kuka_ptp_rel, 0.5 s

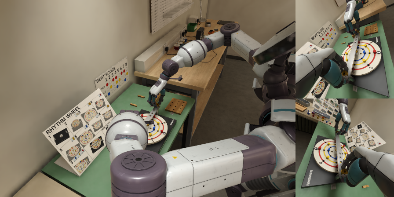R joints 129 55 -116 111 97 -36 -10, 677 -157 137, 0 -1 -100, 49 87 -1, 16, tips 20 40 152, 33 78 154, 9 76 154. L joints 137 52 -128 115 85 -29 12, 676 146 137, 1 1 -100, -62 79 0, 17, tips 22 -40 153, 33 -76 154, 9 -78 154. Torso joints 446. Base. Camera 246 748 923, 39 -70 -60, -89 -46 -4

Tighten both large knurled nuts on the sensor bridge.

R: PTP_REL {A1 -4.58, A2 1.10, A3 5.53, A4 7.37, A5 -33.47, A6 -10.85, A7 50.27}
R: GRIP(0.8)
R: SET_thumb({thumb_x 1.1, thumb_y 4.2, thumb_z -2.2})
R: SET_index({index_x -0.1, index_y -2.4, index_z -1.1})
R: SET_middle({middle_x 0.0, middle_y -2.9, middle_z -1.8})
L: PTP_REL {A1 -13.68, A2 1.06, A3 17.75, A4 -8.62, A5 25.40, A6 -15.56, A7 -48.18}
L: GRIP(1.9)
L: SET_thumb({thumb_x -0.5, thumb_y 3.1, thumb_z 1.2})
L: SET_index({index_x -0.3, index_y -0.8, index_z 0.9})
L: SET_middle({middle_x 0.5, middle_y -2.0, middle_z 0.6})
